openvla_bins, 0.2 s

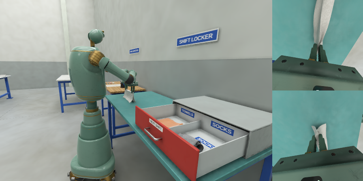R -37 19 1479, 0 98 22, -92 9 -38, 10. L -127 -22 1675, -1 98 20, -92 7 -37, 7. Base. Camera 1265, 1 -98 -21

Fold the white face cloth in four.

148 119 111 127 126 127 13 146 119 110 127 126 128 9 128 128 128
